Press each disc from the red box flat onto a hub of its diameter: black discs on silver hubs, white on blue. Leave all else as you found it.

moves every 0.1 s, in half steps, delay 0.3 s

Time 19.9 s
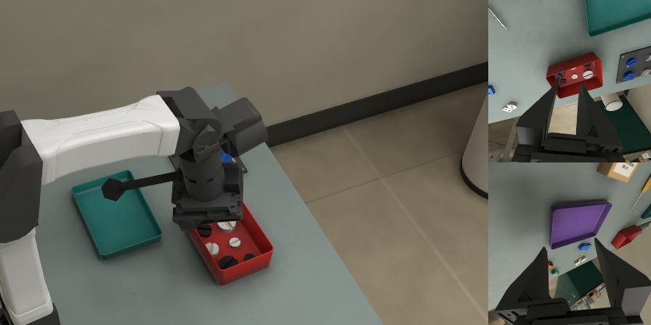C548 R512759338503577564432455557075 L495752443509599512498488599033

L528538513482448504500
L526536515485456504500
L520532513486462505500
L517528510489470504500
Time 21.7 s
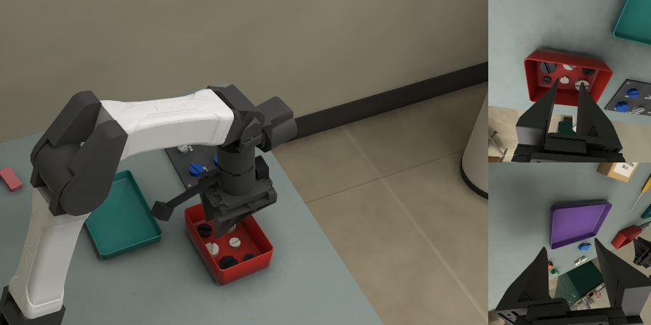C548 R512759338503577564432455557075 L505768450506600505459498591033

L494560491491496506500
L494548491491496506500
L496534492492496504500
hold
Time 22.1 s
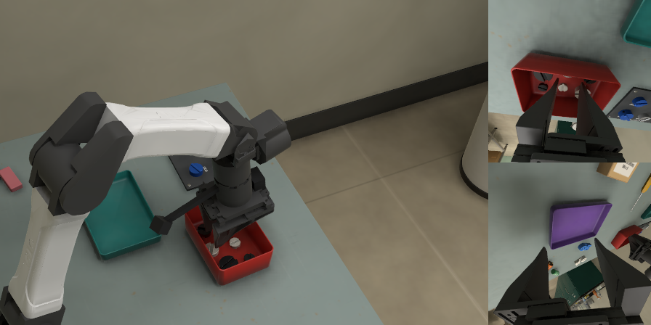C548 R512759338503577564432455557075 L504775450506600504459499591033

hold
L510520500495498496500
L517522500496500495500
L517526500495500496500
L516530499
L513530500494500498500
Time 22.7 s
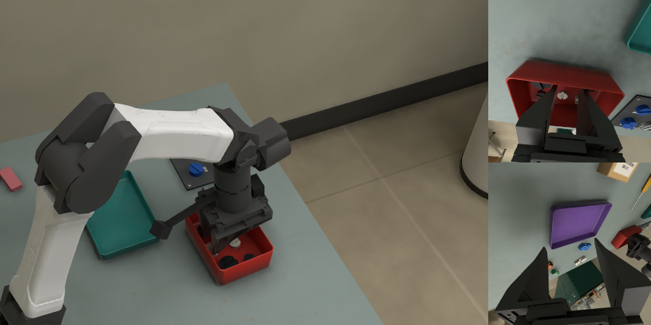C548 R512759338503577564432455557075 L504777450505600503459500591033

L511528498494500498500
hold
hold
hold
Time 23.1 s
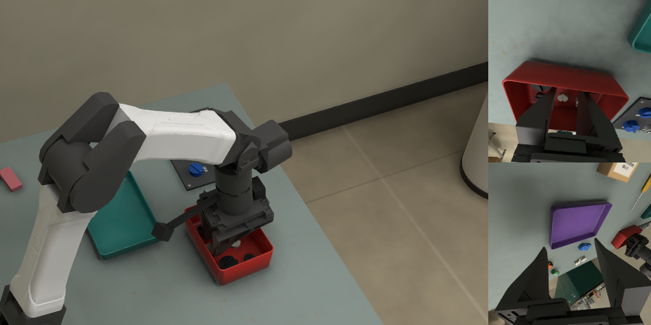C548 R512759338503577564432455557075 L504779450504600502459500591033

hold
L510516500496500499486
hold
hold
L510514500497500498493
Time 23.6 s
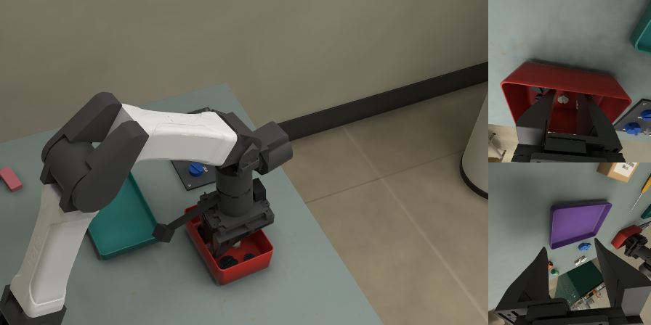C548 R512759338503577564432455557075 L504780450504600501459501591033

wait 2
L511470506503502490504
L513428510509506482500
L520396520514512471500
L526376532520518460500
L525384543521528456500
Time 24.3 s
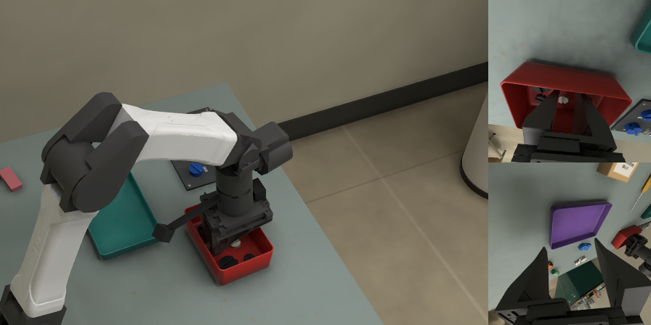C548 R512759338503577564432455557075 L505780450504600501459500591024

L518412553519536457500
L509446562516546462500
L505470571513554465500
L493492580505560474500
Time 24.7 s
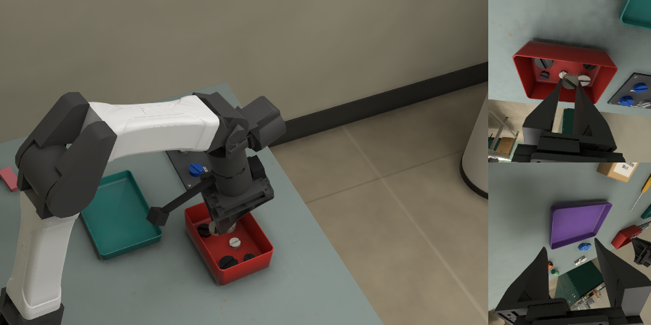C548 R512759338503577564432455557075 L506766454520597509466498594024

L478508586499562484500
L470518590494562498500
L469526592492562511500
L462530589491558526500
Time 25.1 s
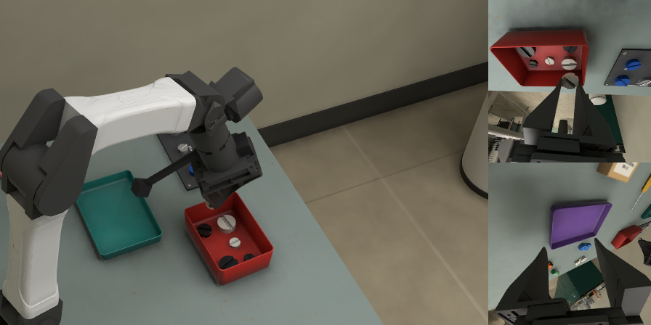C548 R512759338503577564432455557075 L503763464533594507485497599024

L455530581493554537500
L455526574496548539500
L458526566500540540500
L464526555501532536500
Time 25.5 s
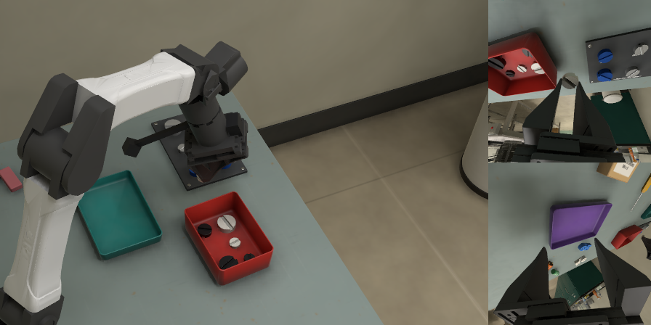C548 R512759338503577564432455557075 L501766480528596500508498600024

L471526546500524530500
L480526537
L487526530
L489526522
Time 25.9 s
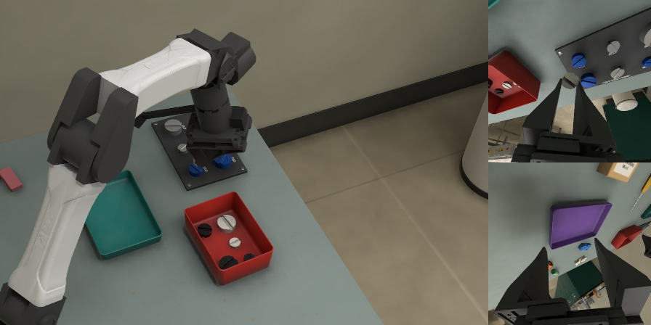C548 R512759338503577564432455557075 L499769490515599498523498597024

L489524514
L487520508
hold
hold
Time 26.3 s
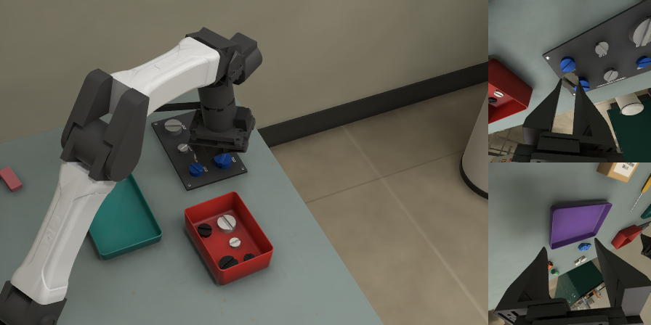C548 R512759338503577564432455557075 L499772493512599498527499596024

L481520498495502514500
L474528491491504518500
L473534490490504520500
L476538489490504517500
L480536493491504516500
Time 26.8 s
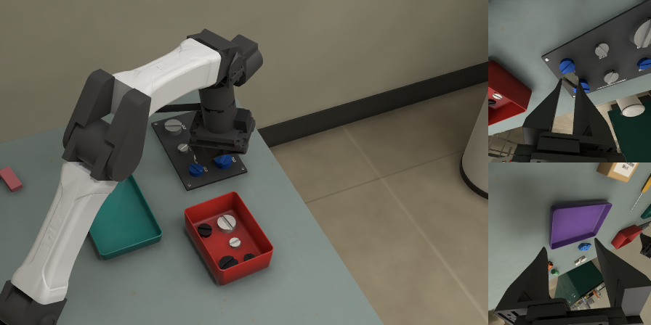C548 R512759338503577564432455557075 L498773493510599497527500596024

L487536498
L504534511499506502500
L524532525505508494500
L531530528507510490500
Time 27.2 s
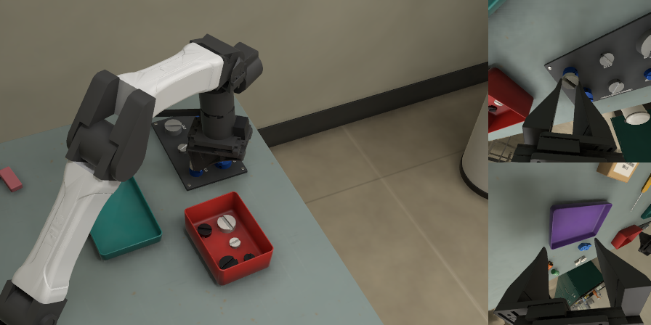C548 R512759338503577564432455557075 L497776491505600494527505596024

L531530528507510488500
L522532521503504492500
L512536511500496497500
L504540501496492502500
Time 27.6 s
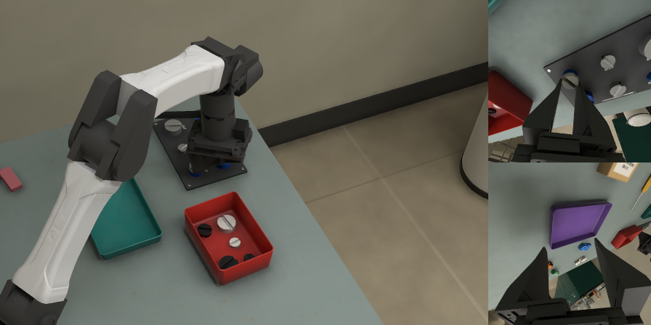C548 R512759338503577564432455557075 L497777492506600493528505596024

L496544492492490507500
L491550486488494509500
L489554482486498509500
L491534488491500506500
L495512496498500503500
L496508499
hold
L498508499
hold
hold
L497508500499500502521
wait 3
L500504500500500500500
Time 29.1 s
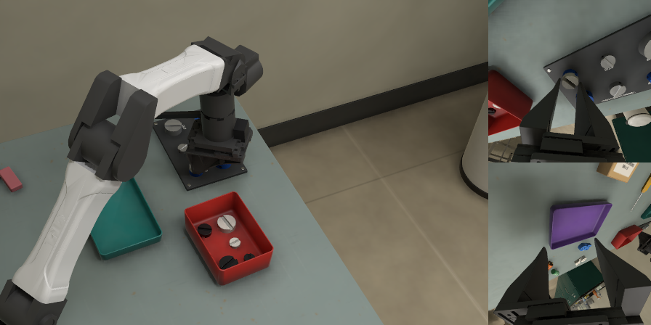C548 R512759338503577564432455557075 L497777492506600493528505596045

L513480502504496491500
L528452503510492477500
L541434498512488464500
L556420489511482451500
L569416474510478443500
L578426458507476438481
L579444447501474436500
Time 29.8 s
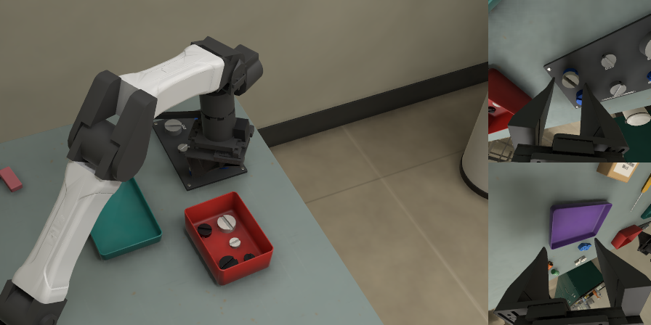C548 R512759338503577564432455557075 L499775491510599495526503597045

L577456437497470438500
L576462427497466440500
L575462419499462444500
L568464409501454456500
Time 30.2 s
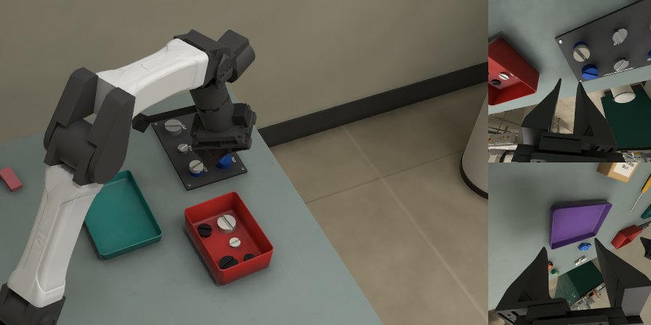C548 R512759338503577564432455557075 L505767485533595499515495599026

L561470401504450468500
L554476398503450482500
L545486399502454497500
L535498409500460510500
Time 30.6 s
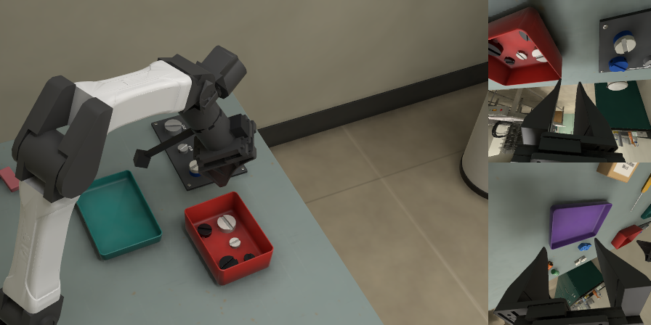C548 R512759338503577564432455557075 L510766471548587503499497600026

L527508420498466519500
L519512437497474520500
L513514450497482518500
L505518469495488516500
